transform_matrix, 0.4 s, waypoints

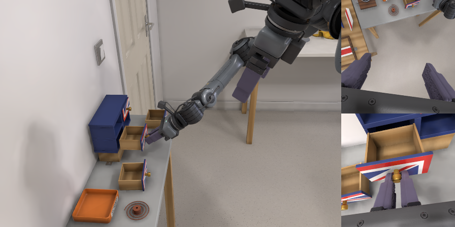R 613 -451 91, 70 -40 -59, -50 -87 0, 15. L 550 67 545, 15 -34 -93, -83 -55 7, 94. Base. Camera 904 517 819, -32 -79 -52, -92 40 -5
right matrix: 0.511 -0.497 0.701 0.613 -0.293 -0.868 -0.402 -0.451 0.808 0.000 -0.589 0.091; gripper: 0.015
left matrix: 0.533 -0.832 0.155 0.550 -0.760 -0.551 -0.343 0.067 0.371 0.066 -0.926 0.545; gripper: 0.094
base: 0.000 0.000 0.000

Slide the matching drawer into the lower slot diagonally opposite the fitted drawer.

right matrix: 0.511 -0.495 0.703 0.648 -0.291 -0.869 -0.400 -0.472 0.809 0.000 -0.588 0.093; gripper: 0.000
left matrix: 0.533 -0.832 0.155 0.550 -0.760 -0.552 -0.344 0.067 0.371 0.066 -0.926 0.545
